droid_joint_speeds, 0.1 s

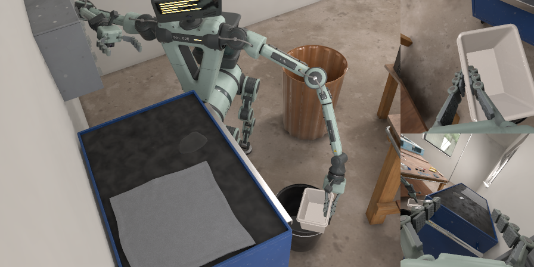R joints 62 98 -30 144 -52 19 -28, 408 -117 1123, 57 82 -7, 79 -52 33, 116. L joints 32 74 -85 52 -23 24 -72, 436 699 452, 47 1 -88, -2 -100 -2, 7. Torso joints 251. Camera 1424 666 1947, -61 -32 -72, -36 93 -11

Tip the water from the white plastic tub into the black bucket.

[-0.02, -0.01, 0.02, 0.00, -0.03, 0.01, 0.03, 0.00, 0.74, 0.36, -0.14, 0.31, -0.92, 0.52, 0.68, 1.00, -0.001]
